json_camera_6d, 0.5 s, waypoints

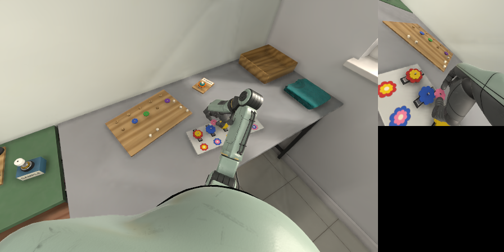R 129 -20 864, -1 59 81, -73 -56 40, 13, tips 23 33 129, 23 77 131, 8 54 76, -13 51 67. Base. Head 24 54. Camera 740, 0 -59 -81
{"arm": {"position": [0.129, -0.020, 0.864], "rotation": [-0.685, 0.586, -0.432, -0.728, -0.556, 0.400], "gripper": 0.013, "thumb": [0.023, 0.033, 0.129], "index": [0.023, 0.077, 0.131], "middle": [0.008, 0.054, 0.076], "ring": [-0.013, 0.051, 0.067]}, "base": [0.000, 0.000, 0.000], "head": [0.420, 0.944]}

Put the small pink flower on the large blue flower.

{"arm": {"position": [0.131, -0.019, 0.865], "rotation": [-0.692, 0.582, -0.427, -0.722, -0.561, 0.405], "gripper": 0.000, "thumb": [0.023, 0.038, 0.126], "index": [0.024, 0.070, 0.128], "middle": [0.008, 0.053, 0.076], "ring": [-0.013, 0.051, 0.068]}, "base": [0.000, 0.000, 0.000], "head": [0.419, 0.944]}
